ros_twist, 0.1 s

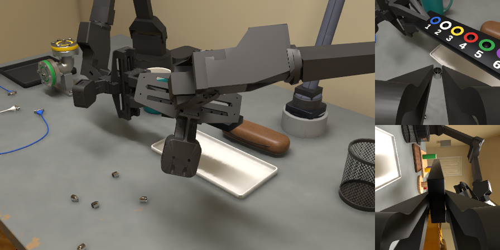R 304 -153 129, -7 100 0, 0 0 100, 14. L 364 -37 158, -42 -66 -62, -70 67 -24, 9. Camera 780 395 460, -62 -62 -48, -70 71 0

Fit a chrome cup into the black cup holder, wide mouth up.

right_twist: {linear: {x: 0.000, y: 0.000, z: 0.000}, angular: {x: 0.00, y: 0.00, z: 0.00}}
right_gripper: {position: 0.004}
left_twist: {linear: {x: -0.069, y: -0.033, z: 0.023}, angular: {x: -0.09, y: 0.71, z: 0.05}}
left_gripper: {position: 0.000}
